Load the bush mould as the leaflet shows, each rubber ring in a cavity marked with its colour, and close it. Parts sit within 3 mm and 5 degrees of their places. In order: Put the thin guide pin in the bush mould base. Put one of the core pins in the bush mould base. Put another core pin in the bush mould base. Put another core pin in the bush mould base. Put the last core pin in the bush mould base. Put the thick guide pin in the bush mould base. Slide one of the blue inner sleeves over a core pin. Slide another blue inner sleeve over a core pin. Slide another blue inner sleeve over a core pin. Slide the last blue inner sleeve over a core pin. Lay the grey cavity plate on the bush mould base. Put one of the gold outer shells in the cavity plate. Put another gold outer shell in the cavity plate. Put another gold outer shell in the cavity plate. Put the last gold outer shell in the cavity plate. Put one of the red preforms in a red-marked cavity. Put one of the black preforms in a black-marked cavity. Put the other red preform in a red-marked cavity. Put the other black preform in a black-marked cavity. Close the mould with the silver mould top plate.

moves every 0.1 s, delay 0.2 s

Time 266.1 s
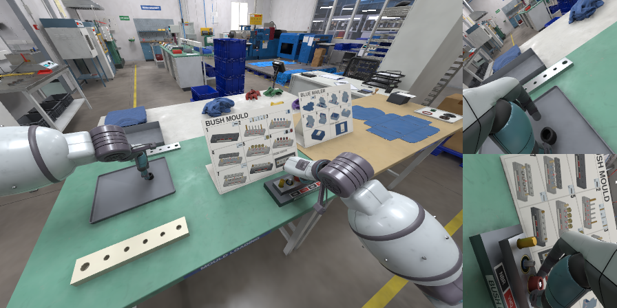C539 R567612354544580541434498575011t522536653i523580655m509555581e630620242 L410616368500600500539500408029t521476653i522407655m509445593e335541267 E505539

R498501502500520500500t502512497i502488497
R498501501500515499500
R499501501500509499500
hold
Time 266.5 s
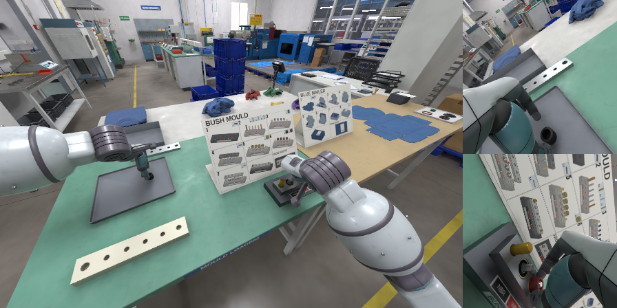C539 R567612355553580527457498590011t521536653i524579655m509555579e620626250 L410616368500600500539500408029t521476653i522407655m509445593e335541267 E505539

R501501500
hold
hold
hold
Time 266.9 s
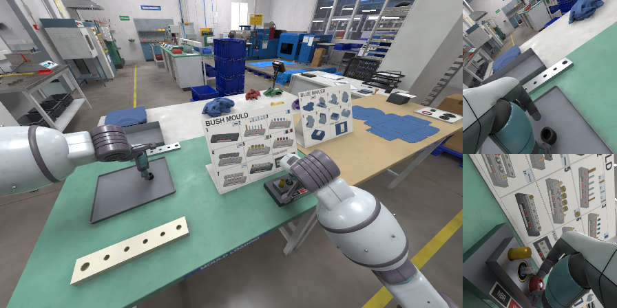C539 R567612355556580523464498593011t521536653i523579655m509555579e617627253 L410616368500600500539500408029t521476653i522407655m509445593e335541267 E505539

Rt502506499i501494499 L500506501t500494500i500505500
Rt500501500i500500501 L501511501t501491500i501509500
Rt500499500i500501500 L501515501t500488500i501511500
L500513500t500490500i501507500
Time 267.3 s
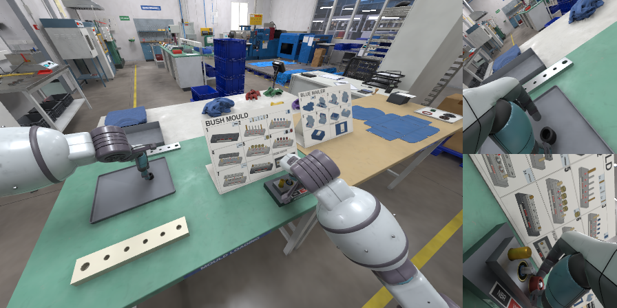C539 R567612355556580523464498593011t521536653i523580655m509555579e617627253 L410618369500600500539500408026t521474654i522410655m509445593e335541267 E505539

Rt500499500i500501499 L500508500t500496500i501507500
Rt500499500 Lt500501500i500502500
R500499500t500495500i500505500m500500501 Lt500497499i500506499m500501499
R502495501t500491500i499509500m500499506 L500501500t501492497i501510497m500501496
